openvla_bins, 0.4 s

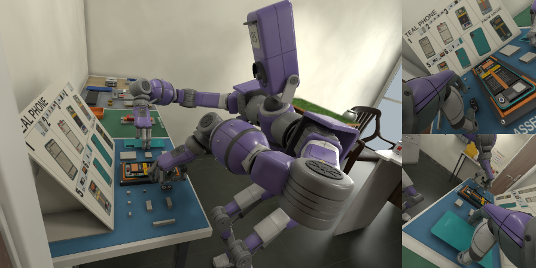R -234 31 849, -16 90 40, 34 44 -83, 70, tips 15 6 124, 24 91 125, 6 90 125, -10 40 65. L -103 148 621, -19 89 41, 92 2 38, 25, tips 16 -19 106, 16 -74 108, 6 -44 75, -10 -40 66. Base. Camera 442, 17 -89 -42

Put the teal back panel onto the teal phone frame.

130 121 124 128 128 128 145 128 128 128 128 128 128 128 126 128 128 128 128 128 128 128 128 128 128 65 128 128 128 128 128 128 128 128 128 128 128 128 128 128 128
